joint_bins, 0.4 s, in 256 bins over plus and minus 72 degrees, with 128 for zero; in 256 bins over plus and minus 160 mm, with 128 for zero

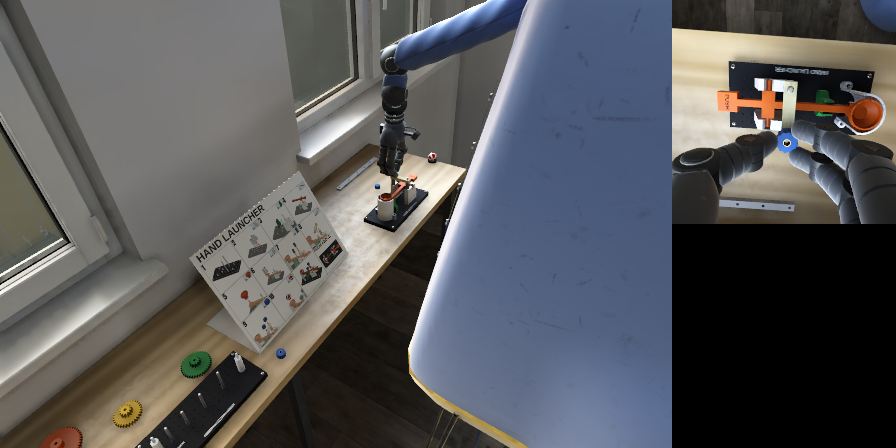R joints 73 70 -99 87 -64 -5 15, 664 -672 897, 1 0 -100, -1 100 0, 12, tips 0 -18 176, 15 17 177, -15 16 178. Torso joints 909. Base. Camera 8 454 1701, 50 -61 -62, -81 -58 -8

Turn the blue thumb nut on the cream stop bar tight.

122 128 136 128 126 126 200 0 128 128 128 128 128 128 128 128 128 128 128 128 128
